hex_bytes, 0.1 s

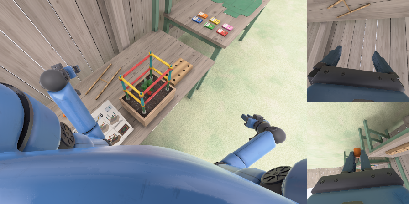R 565 777 283, 8 75 66, -99 1 12, 20. L -417 518 417, -37 64 67, -88 0 -48, 94. Base. Camera 1603, 0 90 44, 100 0 0

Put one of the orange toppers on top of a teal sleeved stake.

7A09127987B37F77B7FF1800800800800800800000800800800
